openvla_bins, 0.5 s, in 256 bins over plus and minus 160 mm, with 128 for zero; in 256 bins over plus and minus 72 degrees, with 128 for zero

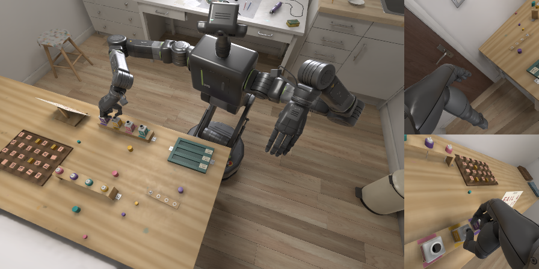R -436 -86 996, -3 54 84, -94 28 -21, 6, tips 17 30 107, 18 59 109, 7 44 64, -10 42 57, -22 42 51. L 246 8 678, -3 55 84, 50 -72 49, 96, tips 15 12 123, 21 -106 124, 4 -106 125, -13 -107 122, -28 -104 102. Base. Camera 901, 2 -55 -84

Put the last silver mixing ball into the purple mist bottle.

179 206 89 128 122 119 44 128 126 128 128 131 128 127 128 134 128 128 133 128 127 132 128 129 128 128 128 128 255 128 128 128 128 128 128 128 128 128 128 128 128 128 128 128 128 128 128
